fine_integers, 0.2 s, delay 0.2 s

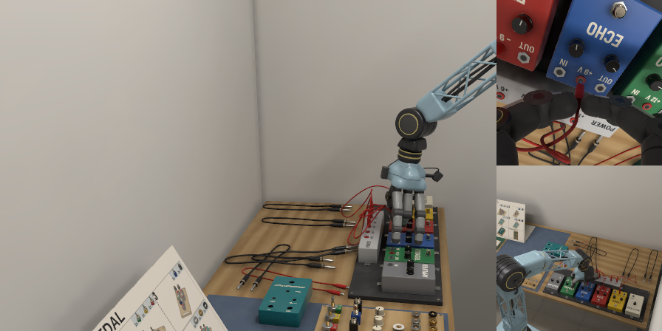R 561 -107 97, 17 3 -98, -49 87 -6, 2, tips 0 -14 159, 30 95 176, 0 12 160, -30 95 176. Base. Camera 241 1500 722, 41 -87 -27, -91 -41 -5
56122,-10654,9673,-7651,28666,-160,221,0,-1399,15860,3034,9497,17620,0,1153,16032,-3034,9501,17601,0,0,0

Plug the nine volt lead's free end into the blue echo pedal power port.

56419,-10485,8682,-7650,28673,-166,0,0,86,14845,3034,9488,17627,0,-1042,14591,-3034,9532,17583,2,-1,2
